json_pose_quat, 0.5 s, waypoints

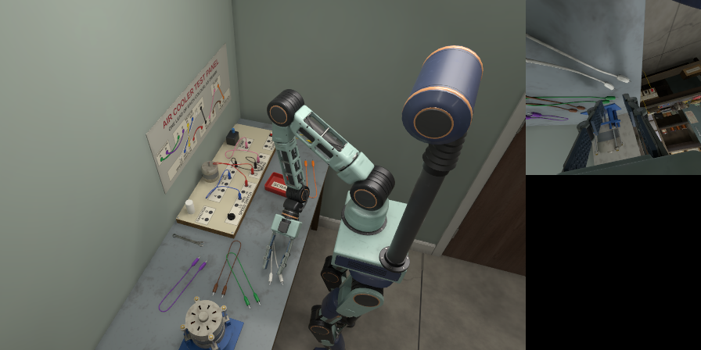R 296 162 61, 8 79 -61, -99 11 1, 44. Base. Camera 89 813 1245, 24 -65 -72, -95 -32 -2
{"arm": {"position": [0.296, 0.162, 0.061], "rotation": [0.328, -0.597, 0.668, 0.298], "gripper": 0.044}, "base": [0.000, 0.000, 0.000]}

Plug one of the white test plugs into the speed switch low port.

{"arm": {"position": [0.301, 0.167, 0.032], "rotation": [0.275, -0.698, 0.564, 0.345], "gripper": 0.022}}
